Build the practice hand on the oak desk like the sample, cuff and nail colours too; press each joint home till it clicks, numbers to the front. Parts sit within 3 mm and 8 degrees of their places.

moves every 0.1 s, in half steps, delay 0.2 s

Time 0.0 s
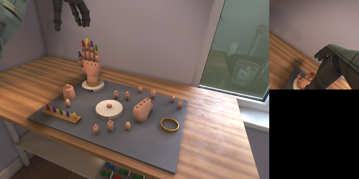C531 R434535429500600500541500591115t519487648i527625649m505626650r484626645e414529332

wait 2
Ri501500500m501500500r500488501
Ri502500500m502500500r500451492
Ri503500500m502500500r502430465
Rm502500500r503439437
Rr504470444
hold
Rr500500491
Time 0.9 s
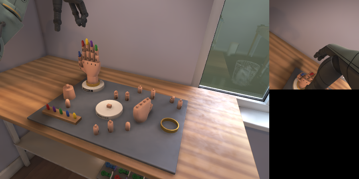C531 R434535429500600500541500591115t519487648i530625649m507626650r485555612e414529332

Ri500499500r500500497
R498498496t500504501i500494501m500496500
R498494490500504500500t500507501i500491501m500493500
R495504474500512500500t500510501i500489500m500490500
R490524452500520500500t500510500i500489500m500489500
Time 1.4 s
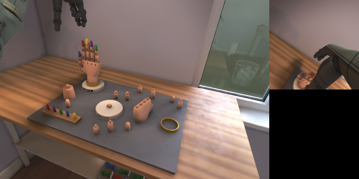C531 R434535429500600500541500591115t519488648i530623650m508625650r487548580e414529332

R485550432500534500500t500510500i500489500m500489500
R484572420500550500500t500511500i501490500m500489500
R485592421498556501500t500511500i500489500m500489500
R489606431497552499500t500512500i500491500m500489500
R493616449497536499500t500510500i500495500m500495500
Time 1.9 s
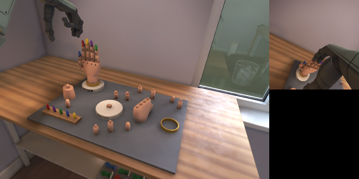C531 R431545414500600501565500576084t520503649i530605650m508609650r487548580e408538318

R497622469500516500500t500503500i500497500m500495500
R501614488500504500500t500503500m500496500
R504598505t500509499i500494499m500494499r500500499
R505572511t499500500i500499500m500499500r500501500
R501546508t500505500i500498500m500497500
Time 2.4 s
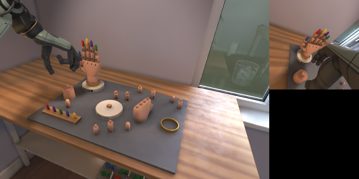C531 R429576402500600500583500555063t520515649i531596650m508597650r487548580e404545300

R502522504t500496500i500503500m500501500r500500501
R500506500t500498500i500502500
hold
R500500500
hold
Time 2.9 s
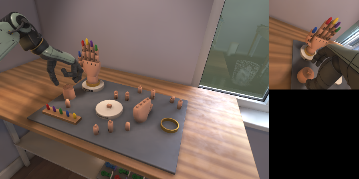C531 R430588404500600500583500556058t519518648i531595650m508595649r487548580e404545299

R501508502
R503520501500502500500
R503534501
R501544502
R501542502
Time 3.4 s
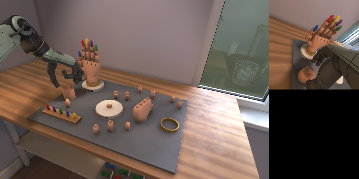C531 R430591404500600500584500555060t519517649i531596650m508595649r487548580e404545299

R500530500
R499518498
hold
hold
Rt500501500
